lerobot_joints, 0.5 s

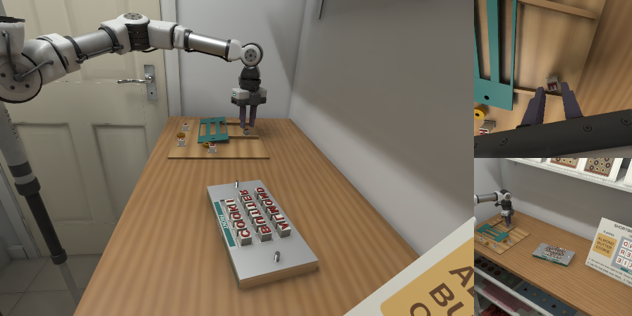R joints -50 106 103 78 72 81 -130, 831 123 54, 1 0 -100, 97 25 1, 26. Torso joints 628. Base. Camera 571 -640 329, 26 85 -45, 96 -26 5
{"j1.pos": -49.8, "j2.pos": 105.8, "j3.pos": 102.5, "j4.pos": 77.9, "j5.pos": 72.1, "j6.pos": 81.2, "j7.pos": -129.7, "grip.pos": 24, "t1.pos": 628.3, "forward.pos": 0.0, "left.pos": 0.0, "turn_left.pos": 0.0}

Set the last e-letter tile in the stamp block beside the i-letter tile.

{"j1.pos": -49.5, "j2.pos": 104.0, "j3.pos": 104.2, "j4.pos": 78.3, "j5.pos": 73.3, "j6.pos": 79.3, "j7.pos": -131.3, "grip.pos": 0, "t1.pos": 628.2, "forward.pos": 0.0, "left.pos": 0.0, "turn_left.pos": 0.0}
